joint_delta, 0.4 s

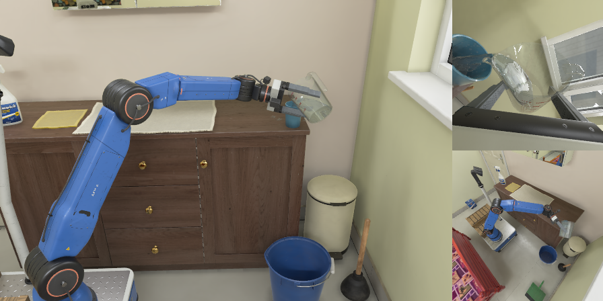R joints -40 31 74 -87 52 36, 1155 396 933, 95 -22 -20, 7 -48 87, 115. Camera 806 -979 1492, 1 88 -47, 100 -3 -3

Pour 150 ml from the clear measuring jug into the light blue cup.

R499501501485506497494
